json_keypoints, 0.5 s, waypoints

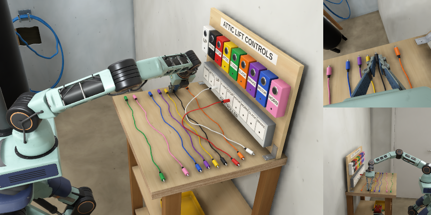R 648 244 24, 0 62 -79, 100 1 0, 12. Base. Camera 159 -1032 823, 27 79 -55, 95 -32 0
{"arm": {"points": [648.8, 169.4, 117.9, 632.3, 243.5, 23.5, 664.6, 243.8, 23.7]}, "base": [0.0, 0.0, 0.000]}

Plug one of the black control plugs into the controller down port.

{"arm": {"points": [601.8, 170.5, 217.1, 634.1, 237.9, 122.7, 650.8, 226.9, 122.7]}, "base": [0.2, 0.0, 0.000]}
